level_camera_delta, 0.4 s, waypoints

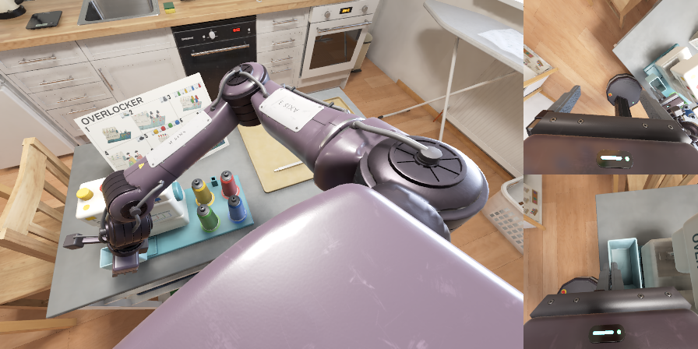R -357 582 105, -47 87 -16, -33 -1 94, 2. L -560 316 -42, 3 100 -3, 48 1 88, 110. Base. Head -44 57. Camera 713, 0 84 54, 100 0 0

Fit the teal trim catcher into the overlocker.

R492531528500500500498 L500500500500500500500 B500500500 E500500
